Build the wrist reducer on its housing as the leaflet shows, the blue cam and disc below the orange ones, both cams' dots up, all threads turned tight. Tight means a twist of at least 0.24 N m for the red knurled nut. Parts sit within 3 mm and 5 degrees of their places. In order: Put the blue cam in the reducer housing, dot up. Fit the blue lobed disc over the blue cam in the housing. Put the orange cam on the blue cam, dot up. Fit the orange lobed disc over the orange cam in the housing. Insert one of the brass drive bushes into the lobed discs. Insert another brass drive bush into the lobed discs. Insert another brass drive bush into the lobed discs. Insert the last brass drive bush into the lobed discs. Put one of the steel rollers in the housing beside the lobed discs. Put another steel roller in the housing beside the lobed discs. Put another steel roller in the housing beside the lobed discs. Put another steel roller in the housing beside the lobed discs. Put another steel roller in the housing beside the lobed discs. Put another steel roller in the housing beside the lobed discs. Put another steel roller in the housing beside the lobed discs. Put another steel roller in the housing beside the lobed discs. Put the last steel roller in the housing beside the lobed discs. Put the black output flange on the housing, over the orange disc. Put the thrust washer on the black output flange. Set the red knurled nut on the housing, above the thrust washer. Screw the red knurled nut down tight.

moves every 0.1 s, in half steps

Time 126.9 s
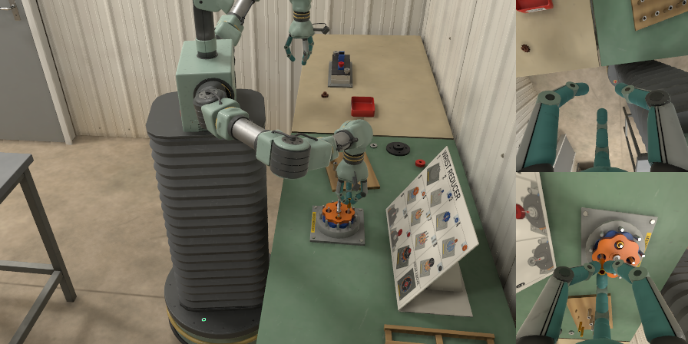C535 R564743554500600500415500553007t500489646i510505647m490506646e514669507 L537688700500600500524500403045t500531647i527485647m473485647e498628759

hold
hold
R499496504
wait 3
R497498501
R497500501499500502500
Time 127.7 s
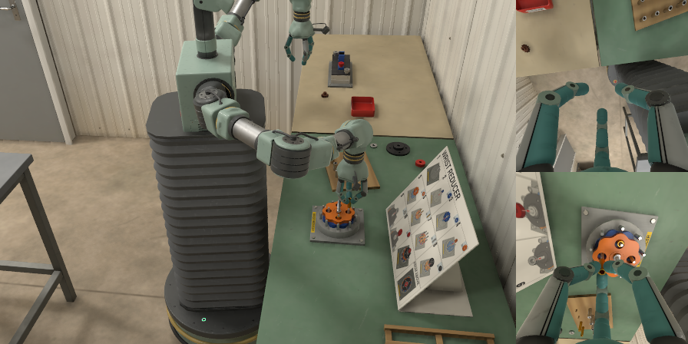C535 R565743555500600500415500553007t500489646i510505647m490506646e515669507 L537688700500600500524500403045t500531647i527485647m473485647e498628759

R498502499497500503500
R498506499
R498510499
R497512501
R497512501i487492492m513493493
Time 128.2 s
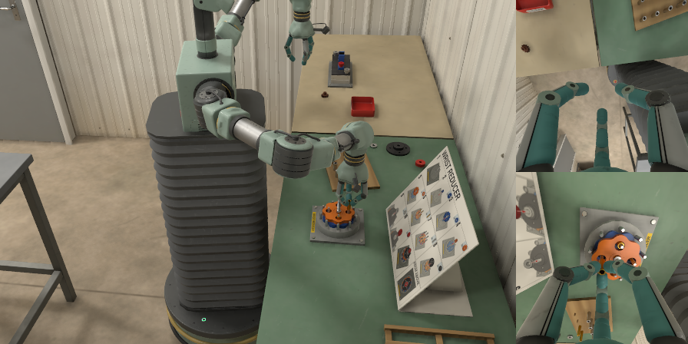C535 R565745555498600499415499553007t500489646i510505647m490506646e516669508 L537688700500600500524500403045t500531647i527485647m473485647e498628759

R497510501
R498512499
R498512499
R498512499
R497510501
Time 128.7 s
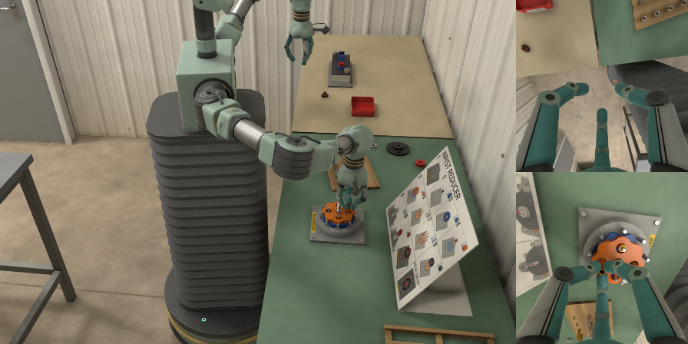C535 R565748555498600499415499553007t500489646i510505647m490506646e516671508 L537688700500600500524500403045t500531647i527485647m473485647e498628759

R497510501
R497512501
R496514499
R498496499
R498494499
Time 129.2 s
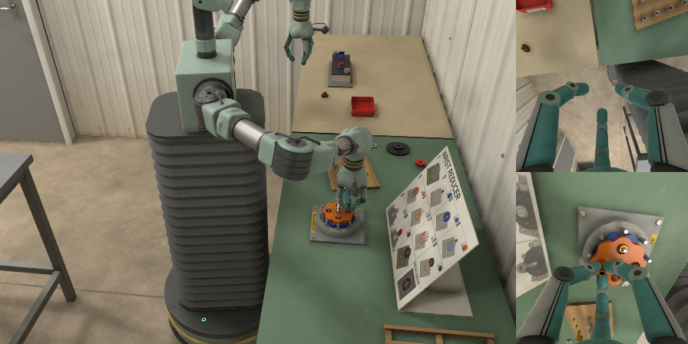C535 R565749555499600498415500553007t500490646i510505646m490506646e516672508 L537688700500600499524499403045t500531647i527485647m473485647e498628759

hold
hold
hold
hold
R496490501503500499500
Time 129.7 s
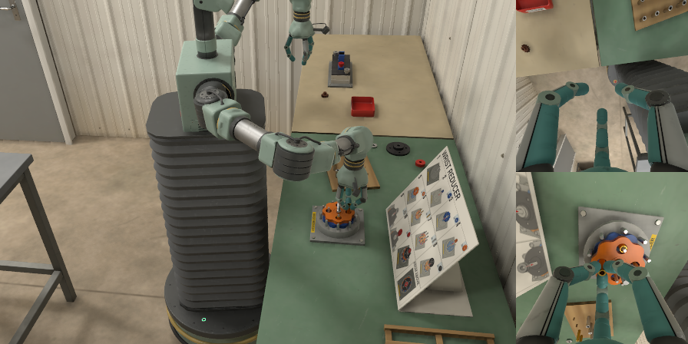C535 R565749555499600499415499553007t500490646i510505646m490506646e516671508 L537688700500600500524500403045t500531647i527485647m473485647e498628759

R496486499503500497500
R498486499
hold
hold
hold
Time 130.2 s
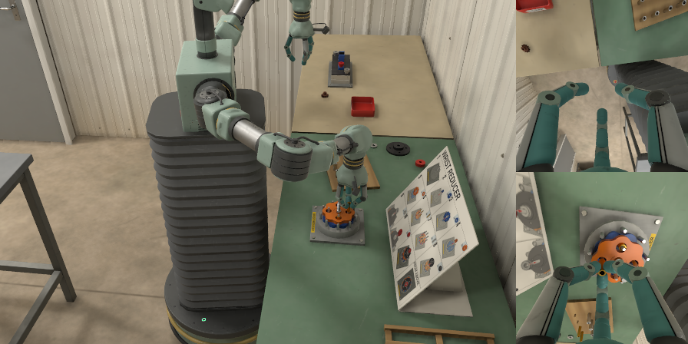C535 R565747555500600500415500553007t500490646i510505646m490506646e515671507 L537688700500600500524500403045t500531647i527485647m473485647e498628759

R497498501
R497500501502500501500
R496502501m513491492
R496504501
R497508501502500501500
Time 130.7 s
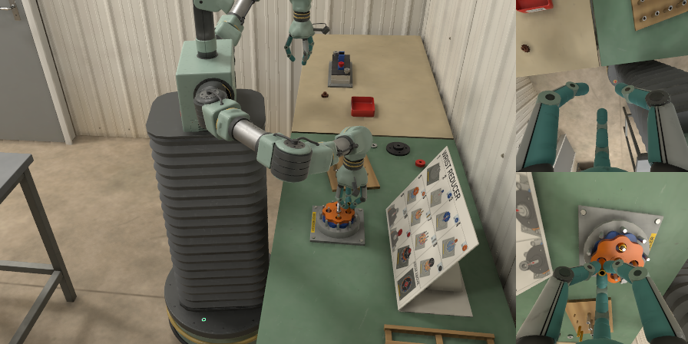C535 R564748555499600501415499553007t500489646i509505646m490506646e515671507 L537688700500600500524500403045t500531647i527485647m473485647e498628759

R497510501
R497512501
R497512501
R497496501
hold
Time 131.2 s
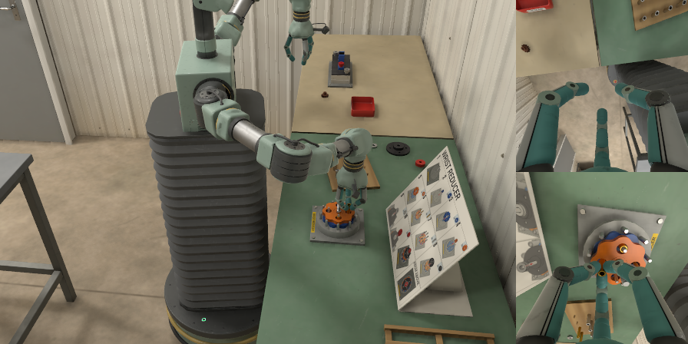C535 R564749555499600501415499553007t500489646i510505646m490506646e515672507 L537688700500600500524500403045t500531647i527485647m473485647e498628759

hold
hold
hold
hold
R496492499499500497500
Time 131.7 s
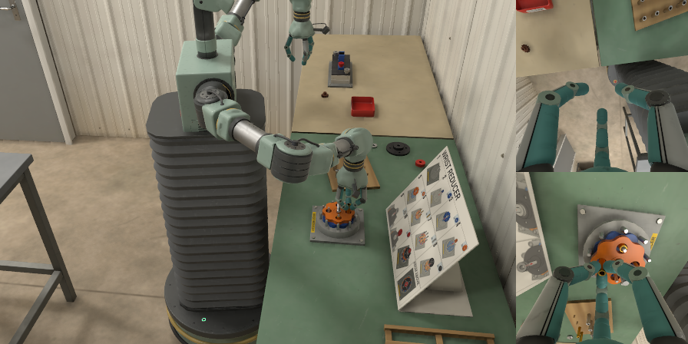C535 R564749555499600501415498553007t500489646i510505646m490506646e515672507 L537688700500600500524500403045t500531647i527485647m473485647e498628759

R498488499497500497500
R497486501
hold
hold
hold
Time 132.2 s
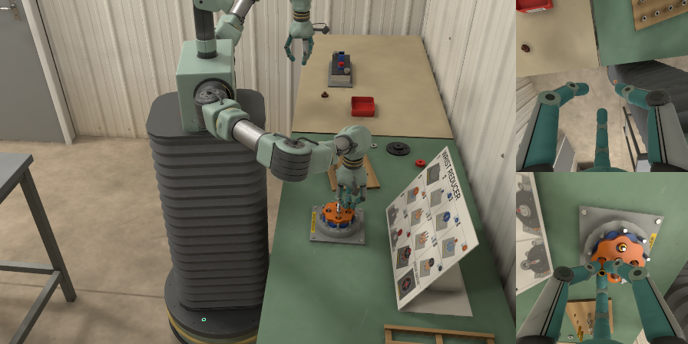C535 R564747555500600500415500553007t500489646i510505646m490506646e515671507 L537688700500600500524500403045t500531647i527485647m473485647e498628759

R498498499
R498500499502500501500
R496502499504500499500
R496506499
R496508499
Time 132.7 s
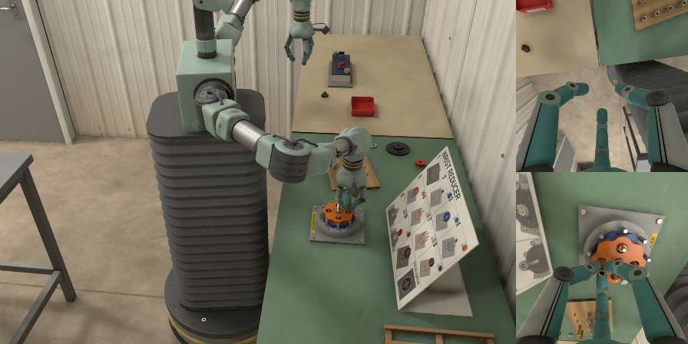C535 R564748555500600502415499553007t500489646i510505646m490506646e514672507 L537688700500600500524500403045t500531647i527485647m473485647e498628759

R498510499
R497512501
R497514501
R498496499
Rt499511494i488494493m513493492
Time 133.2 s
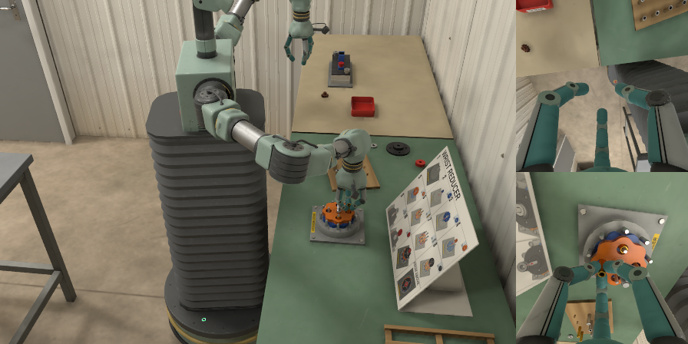C535 R564749555501600502415500553007t500489646i509505646m490506646e514673507 L537688700500600499524499403045t500531647i527485647m473485647e498628759

R498494499
hold
hold
hold
R496490501498500499500
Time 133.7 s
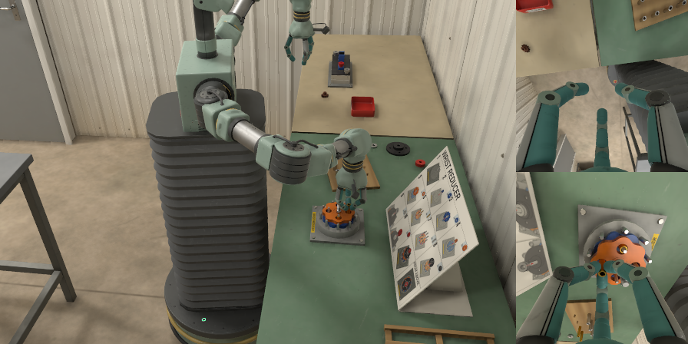C535 R564749555501600502415499553007t500490646i510506646m490506646e514673507 L537688700500600500524500403045t500531647i527485647m473485647e498628759

R497486501496500501500
R497486501
hold
hold
hold
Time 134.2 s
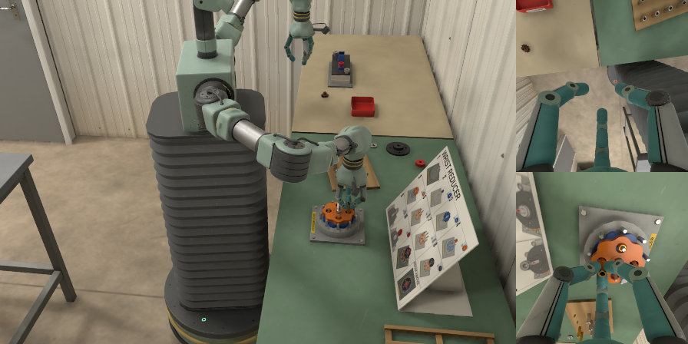C535 R564748555500600500415500553007t500490646i510506646m490506646e515672507 L537688700500600500524500403045t500531647i527485647m473485647e498628759

R498498499502500501500
R498498499503500503500
hold
R497498501
hold
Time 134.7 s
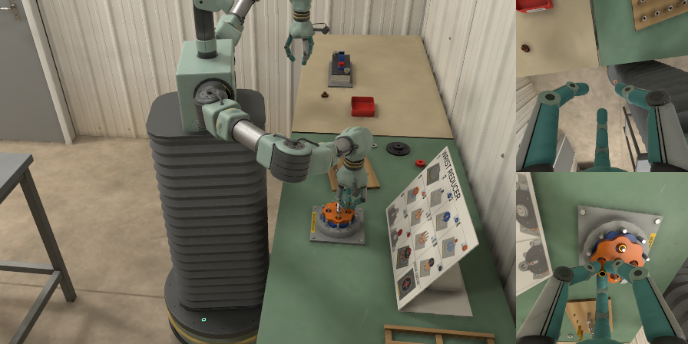C535 R564748555499600502415498553007t500490646i510506646m490506646e515672507 L537688700500600500524500403045t500531647i527485647m473485647e498628759

hold
hold
hold
R497500501
hold
R497502501
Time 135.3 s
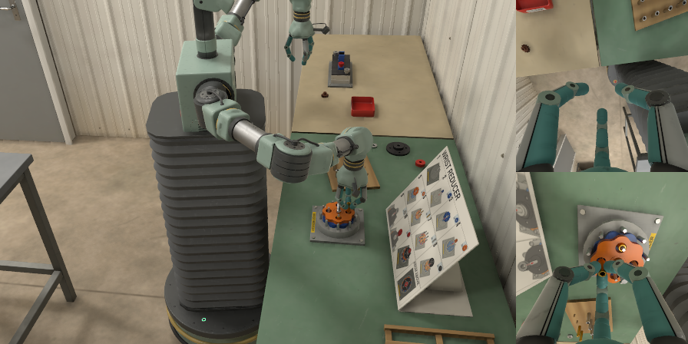C535 R564748555499600502415498553007t500490646i510506646m490506646e515672507 L537688700500600500524500403045t500531647i527485647m473485647e498628759

R498502499
R497504501
R497504501
R497502501
R497502501
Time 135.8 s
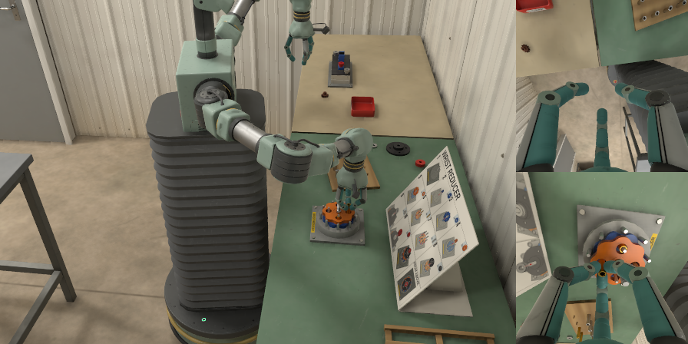C535 R564749555499600502415498553007t500490646i510506646m490506646e515673507 L537688700500600500524500403045t500531647i527485647m473485647e498628759

R497502501
R497504501
hold
hold
R496500501
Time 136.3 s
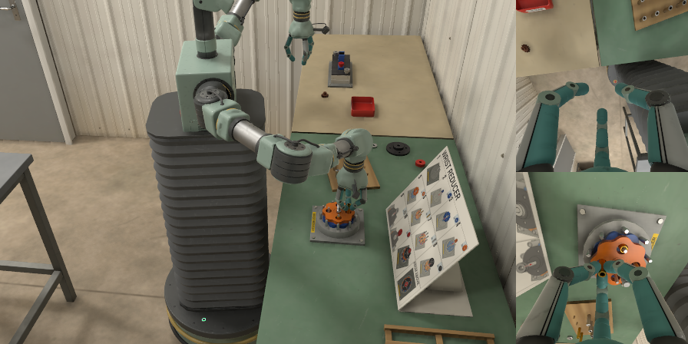C535 R565750555499600502415498553006t500490646i510506646m490506646e515673507 L537688700500600500524500403045t500531647i527485647m473485647e498628759

R498496499
R498498499
R496498499
R494496500
R493496502
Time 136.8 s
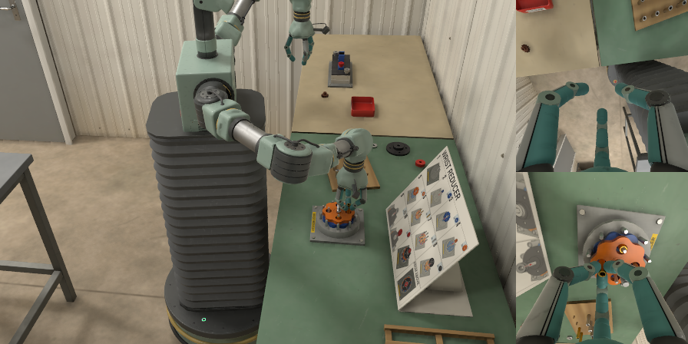C535 R564749555499600501415498553007t500490646i510506646m490506646e515673507 L537688700500600500524500403045t500531647i527485647m473485647e498628759

R497498501
R497500501
R496502501
R496502501
R496504501
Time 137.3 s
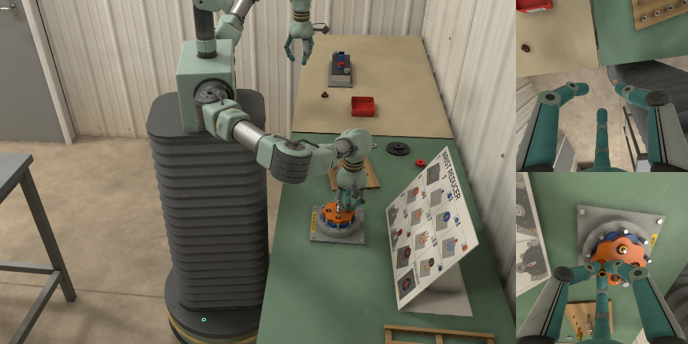C535 R564750555499600502415498553007t500489646i509506646m490506646e515673507 L537688700500600500524500403045t500531647i527485647m473485647e498628759

R498504499
R498506499
R496504499
R495500503
R496500501
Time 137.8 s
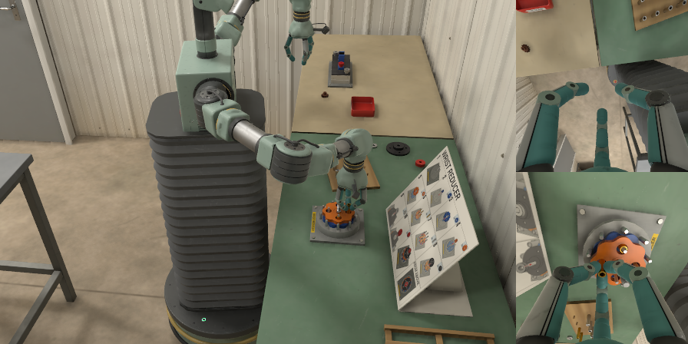C535 R564750555499600501415498553007t500489646i509506646m490506646e515673507 L537688700500600500524499403045t500531647i527485647m473485647e498628759

R497500501
hold
R498502499
hold
R497500501
R499498502t499511494i488492493m514493492
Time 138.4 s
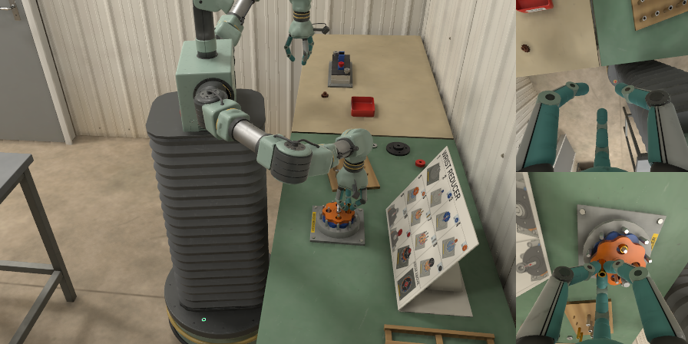C535 R565750555499600501415498553007t500490646i509506646m490506646e515673507 L537688700500600500524500403045t500531647i527485647m473485647e498628759

hold
R499496502
R500494500
R501496498t499510495
R500496500
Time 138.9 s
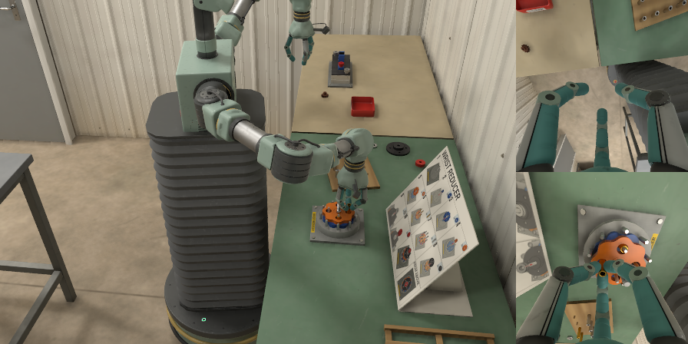C535 R565749555498600502415498553007t500490646i510505647m490507646e515673508 L537688700500600500524500403045t500531647i527485647m473485647e498628759

R498494499
R498496499
R498498499
R498502499
R498502499
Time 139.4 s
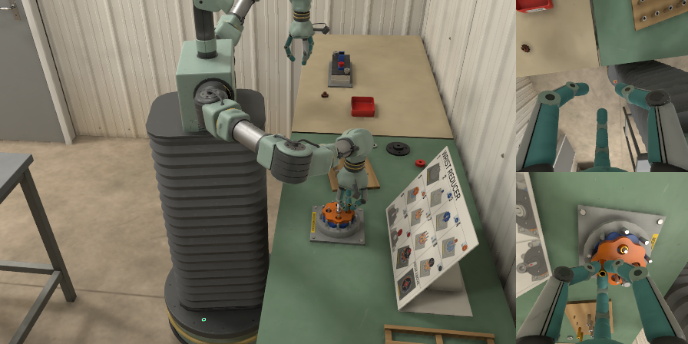C535 R565749555499600502415498553007t500490646i510505647m490507646e515673507 L537688700500600500524500403045t500531647i527485647m473485647e498628759

R498502499
R498502499
R497504501t499510494i486493492m512491492
R497504501
R497504501
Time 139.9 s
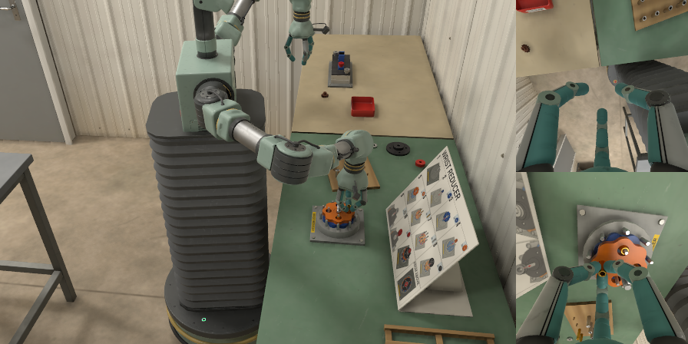C535 R565751555499600502415498553007t500490646i510506646m490506646e515673507 L537688700500600500524500403045t500531647i527485647m473485647e498628759

hold
R497502501
R497502501502500501500
R497504501
R500502500
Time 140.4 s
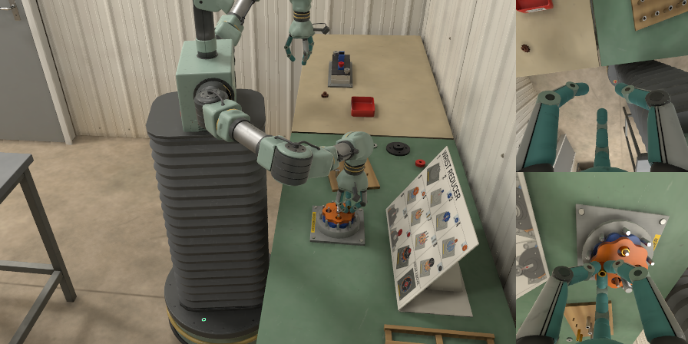C535 R565752555498600502415497553007t500489646i510506646m490506646e515674507 L537688700500600500524500403045t500531647i527485647m473485647e498628759

R500502500
R500502500
R497504501
R497504501
R497504501499500502500
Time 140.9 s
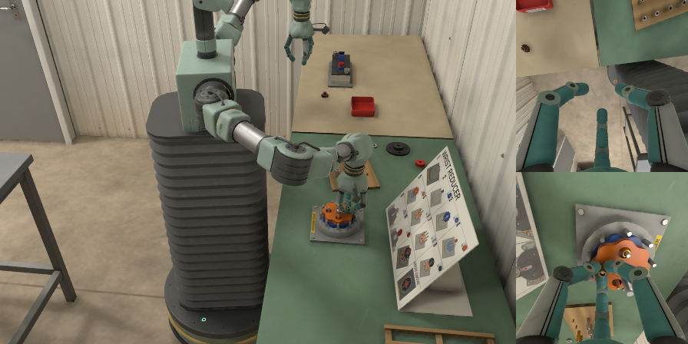C535 R565753555498600502415497553007t500490646i510506646m490506646e515675508 L537688700500600500524500403045t500531647i527485647m473485647e498628759

hold
R497502501
R497502501t499510495m513493492
R497504501
hold
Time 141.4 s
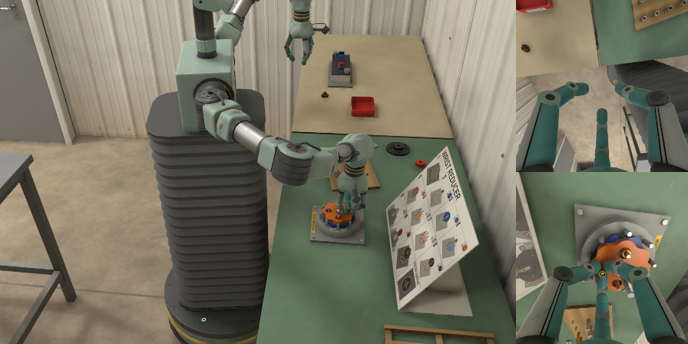C535 R565753555497600502416497553007t500489646i510505646m490506646e516675508 L537688700500600500524500403045t500531647i527485647m473485647e498628759

R498506499
R498504499499498502500
hold
R498502499499500504500
hold
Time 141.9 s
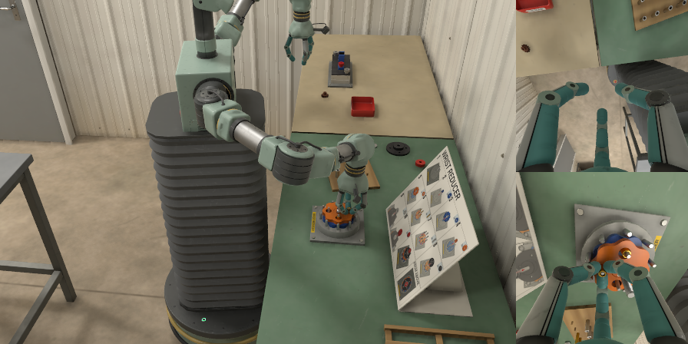C535 R565754555496600502415496553007t500490646i510506646m490506646e516675508 L537688700500600500524500403045t500531647i527485647m473485647e498628759

R498498499500500500500
hold
hold
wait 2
Rt499508496i489494494m510493494
R498498499500498500500t500503499i496498498m504497498
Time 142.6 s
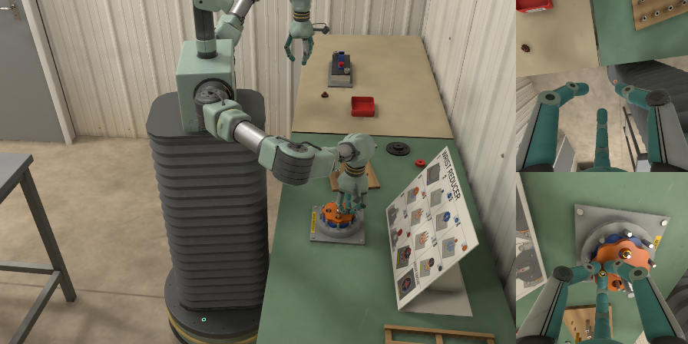C535 R565753555496600502415496553007t500490646i510506646m490506646e516675508 L537688700500600500524500403045t500531647i527485647m473485647e498628759

Rt500499500i501500500m500501500
R497494501t500498500i502501500m499501500
R497478501501500498500t500497500i502501500m498501500
R497454503499500497500t500497500i502501500m498501500
R500434506499500496500
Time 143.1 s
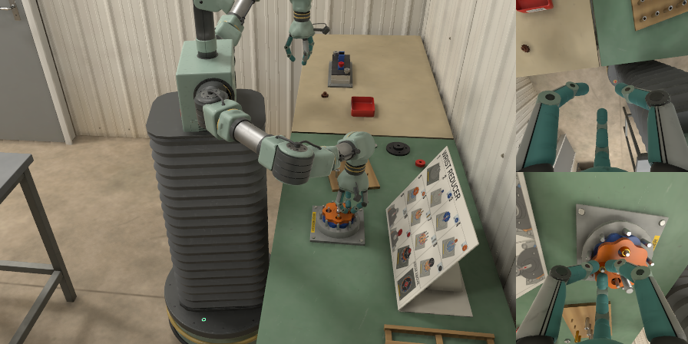C535 R565751555497600502415496552013t500486646i512507647m488508646e516673508 L538688700500600500524500403045t500531647i527485647m473485647e498628759

R501424515497498495500i502501500
R505426529t500499500i502501500m499500500
R507432542497500497500t500496500i503502500m497501500
R514448561499504497500
R521464578499506497500
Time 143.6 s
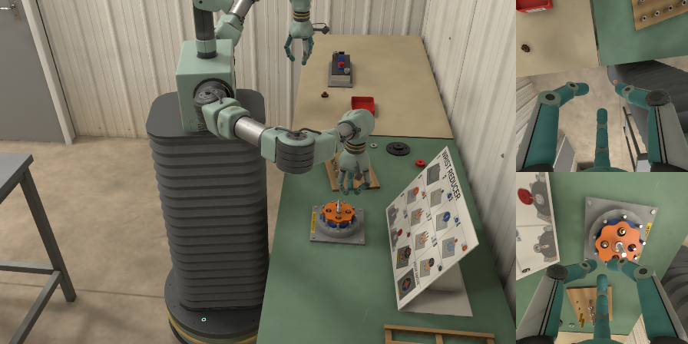C535 R567736561500600500415500552020t500482646i515509647m485509646e519667510 L537688700500600500524500403045t500531647i527485647m473485647e498628759

R528484603500508500500
R533498620500508500500
R534510631500510500500t500500501
R535514633500508500500
R535516635500508500500
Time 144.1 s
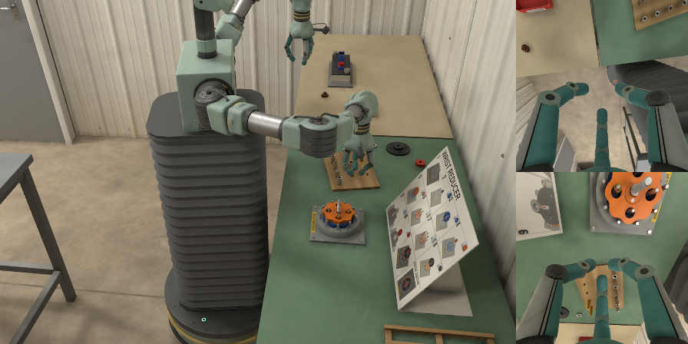C535 R574736586500600499418500557022t500481647i516509647m484509646e535667528 L538688700500600500524500403045t500531647i527485647m473485647e498628759

R535516635503508499500e569512619
R535516633503510499500e562516623
R535514633501510498500
R537514634501508498500
R535514633501508498500
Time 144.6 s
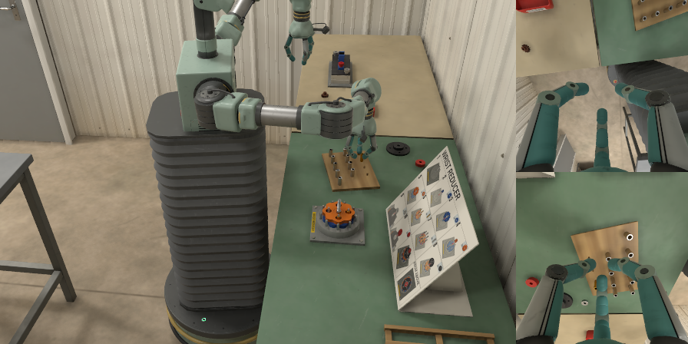C535 R583740615500600499422500563022t500481647i516509647m484509646e549670554 L537688700500600500524500403045t500531647i527485647m473485647e498628759

R535516627501508498500
R532516617501508498500
R526522596501506498500
R517530571
R510538541
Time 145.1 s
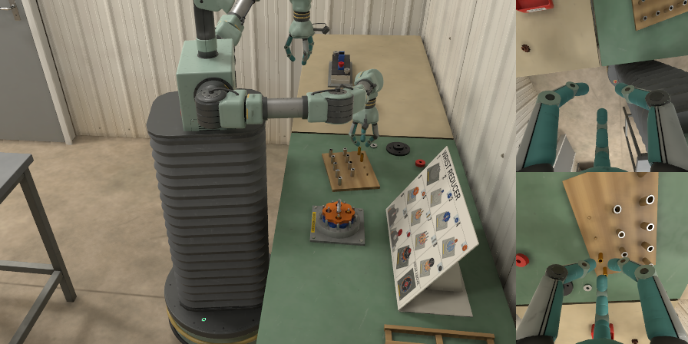C535 R590745639500600499425500567022t500481647i516509647m484509646e553675580 L537688700500600499524499403045t500531647i527485647m473485647e498628759

R504544520
R500532506
hold
R499502497
hold
hold
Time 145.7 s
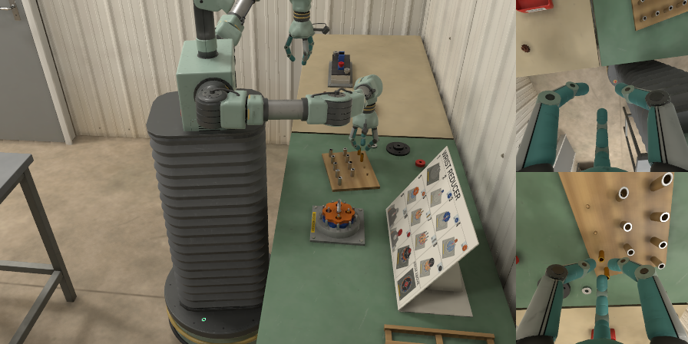C535 R591751642500600500425500567022t500481647i516509647m484509646e553679584 L537688700500600499524499403045t500531647i527485647m473485647e498628759

hold
R497496497
R496496494
hold
hold
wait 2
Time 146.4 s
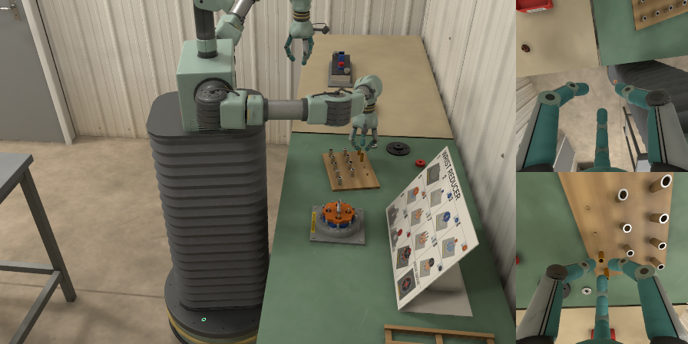C535 R591751642500600500425500567022t500481647i516509647m484509646e553679583 L537688700500600499524499403045t500531647i527485647m473485647e498628759

R499510497500502500500
R501524498502504501500
R501536498
R498536499
R496532499
